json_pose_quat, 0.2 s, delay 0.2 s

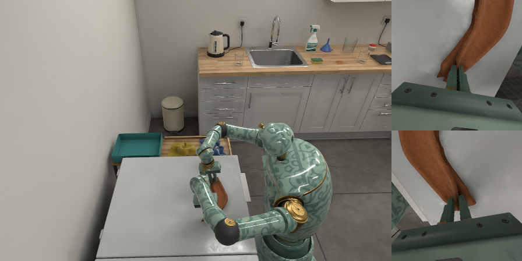R 442 -91 88, -25 1 -97, 97 -4 -25, 13. L 454 124 87, -24 1 -97, -97 5 24, 3. Base. Camera 446 945 1238, 7 -79 -61, -100 -8 -1
{"right": {"position": [0.442, -0.091, 0.088], "rotation": [0.089, -0.717, -0.686, 0.086], "gripper": 0.013}, "left": {"position": [0.454, 0.124, 0.087], "rotation": [0.084, 0.682, -0.721, -0.088], "gripper": 0.003}, "base": [0.000, 0.000, 0.000]}

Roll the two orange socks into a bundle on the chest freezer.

{"right": {"position": [0.456, -0.091, 0.086], "rotation": [0.081, -0.717, -0.688, 0.077], "gripper": 0.026}, "left": {"position": [0.468, 0.123, 0.086], "rotation": [0.076, 0.683, -0.722, -0.077], "gripper": 0.031}}
